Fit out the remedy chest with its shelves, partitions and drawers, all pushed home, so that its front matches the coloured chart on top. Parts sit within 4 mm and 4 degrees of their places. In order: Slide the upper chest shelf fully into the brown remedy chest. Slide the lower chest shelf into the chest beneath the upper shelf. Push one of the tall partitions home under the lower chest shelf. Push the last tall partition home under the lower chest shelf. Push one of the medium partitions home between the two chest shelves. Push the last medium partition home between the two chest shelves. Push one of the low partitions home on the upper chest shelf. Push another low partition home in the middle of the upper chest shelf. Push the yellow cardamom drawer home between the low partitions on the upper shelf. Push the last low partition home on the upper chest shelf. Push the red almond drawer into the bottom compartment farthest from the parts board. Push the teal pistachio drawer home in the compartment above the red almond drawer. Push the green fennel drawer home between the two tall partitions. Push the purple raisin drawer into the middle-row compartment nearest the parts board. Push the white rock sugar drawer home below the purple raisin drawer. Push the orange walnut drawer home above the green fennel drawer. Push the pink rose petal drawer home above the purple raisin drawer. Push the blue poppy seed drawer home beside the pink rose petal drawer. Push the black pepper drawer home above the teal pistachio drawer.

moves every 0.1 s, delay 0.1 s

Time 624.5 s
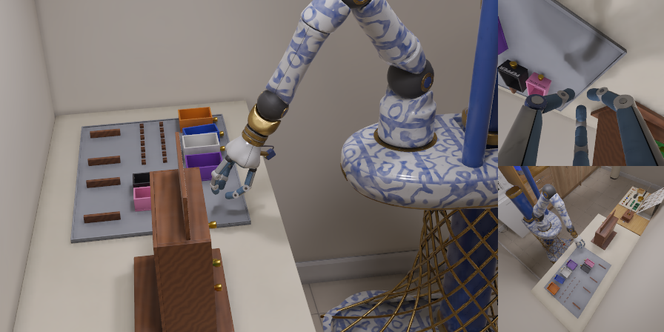C530 R470744649450586493513500401023t500480647i517509647m483510647e543620652

R489502564499500503500
R490502562499501504500
R492502554500501504500
R493502543500500504500
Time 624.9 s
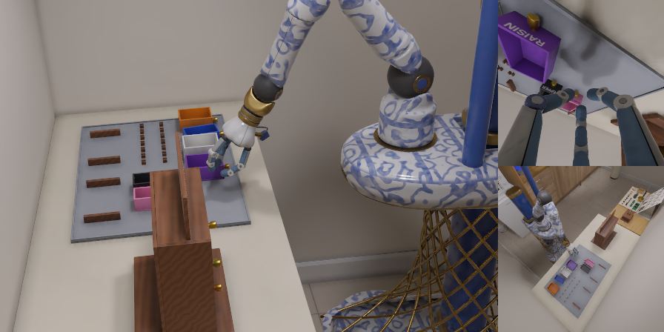C530 R467745677446584493513500401023t500480647i517509647m483510647e536622665

R495504528500500503500
R497506515
R499504506
R500502502
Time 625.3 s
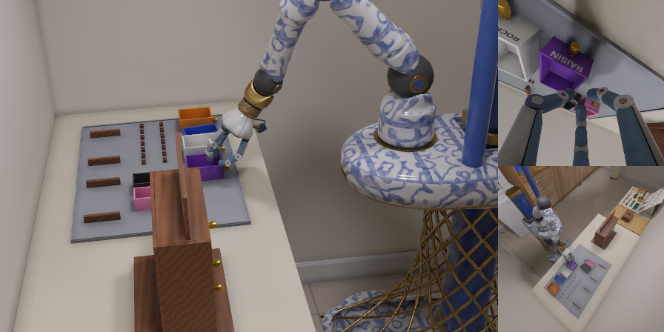C530 R465747687444582493513500401023t500480647i517509647m483510647e532624668

hold
hold
R500505500
R500511501
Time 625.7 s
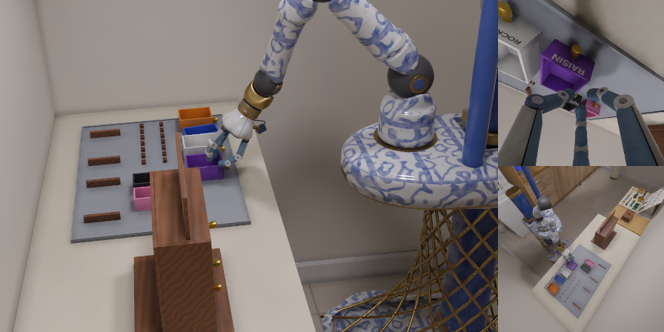C530 R465748688444582493513500401023t500480647i517509647m483510647e531625668

R499514501
R499513500t500503500i498499500m503498500
R500511500t500506500i496498500m505497500
R500508500i496498500
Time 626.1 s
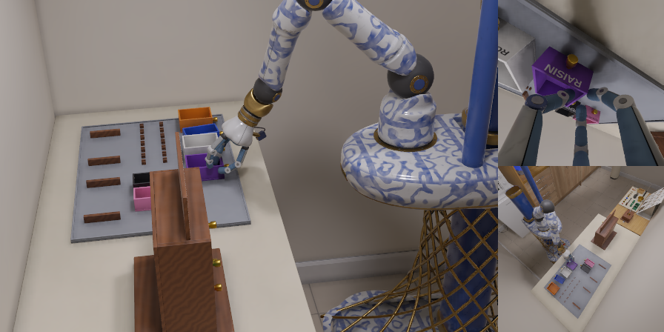C530 R465754688444582493513500401019t500483647i516509647m485509647e527630667

R500505500t500506500i496498500m505497500
R500503499t500506500i496498500m505497500
Rt500505500i496498500m505497500
R500500500t500501500i496497500
